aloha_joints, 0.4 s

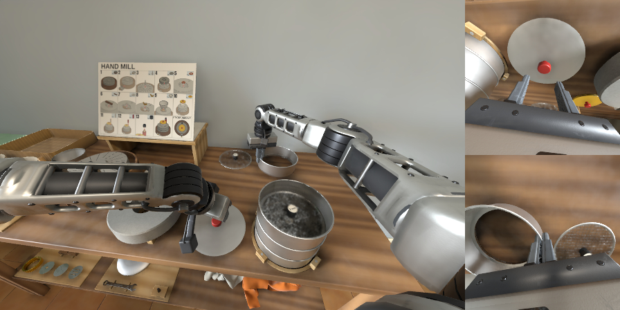R joints 80 36 -78 43 80 -88 22, 587 -372 48, 0 0 -100, 28 96 0, 2. L joints 94 8 -103 107 -113 62 -119, 391 -103 77, 31 -32 -90, 72 70 0, 52. Torso joints 360. Base. Camera 121 -36 452, 76 -33 -56, -40 -91 0
[1.643, 0.135, -1.802, 1.859, -1.969, 1.084, -2.081, 0.47, 1.388, 0.629, -1.359, 0.743, 1.398, -1.531, 0.380, 0.02, 0.360, 0.000, 0.000, 0.000]

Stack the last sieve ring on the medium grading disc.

[1.644, 0.135, -1.801, 1.860, -1.969, 1.085, -2.080, 0.47, 1.518, 0.642, -1.318, 0.781, 1.383, -1.696, 0.466, 0.00, 0.361, 0.000, 0.000, 0.000]
